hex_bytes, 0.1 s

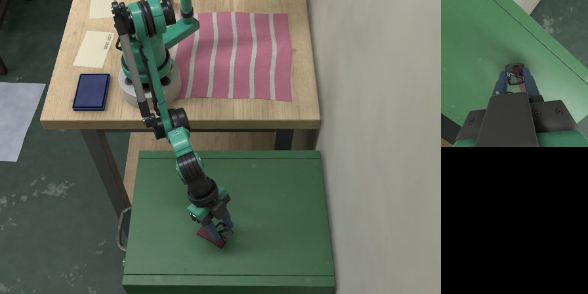R -21 914 427, 29 92 -25, -66 1 -75, 27. Camera 959, -2 83 56, 100 2 0

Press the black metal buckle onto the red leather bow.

7B682881E82D80F793FFF
